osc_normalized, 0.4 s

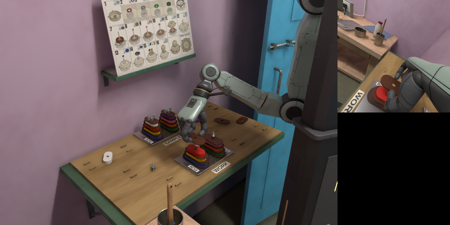R 146 379 128, -14 -4 -99, -43 90 2, 23, tips 23 28 128, 22 86 131, 8 54 76, -14 52 67. Base. Camera -803 756 777, 85 -25 -46, -29 -96 -2

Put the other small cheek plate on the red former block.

[0.028, -0.040, -0.006, 0.000, 0.000, 0.000, 0.87, 0.000, 0.000, 0.000, 0.000, 0.000, 0.000, 0.000, 0.000, 0.000, 0.000, 0.000, 0.000, 0.000, 0.000, 0.000]
